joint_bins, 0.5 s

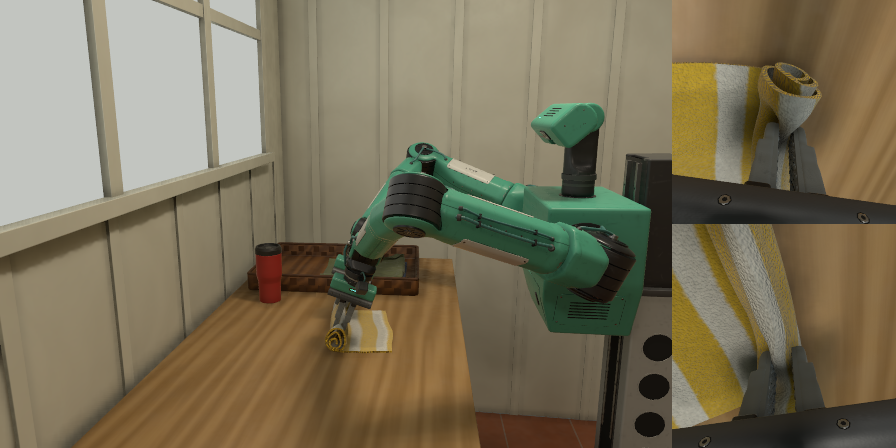R joints 114 23 -124 103 -94 56 -13, 631 -86 55, 34 2 -94, 94 5 34, 15. L joints 114 22 -123 105 85 -59 -4, 610 78 53, 33 1 -95, 94 5 33, 10. Torso joints 516. Base. Camera 400 1331 585, 17 -96 -21, -99 -17 -1

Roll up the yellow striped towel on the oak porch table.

127 135 126 167 53 135 192 24 136 124 116 165 62 126 196 18 128 128 128 128
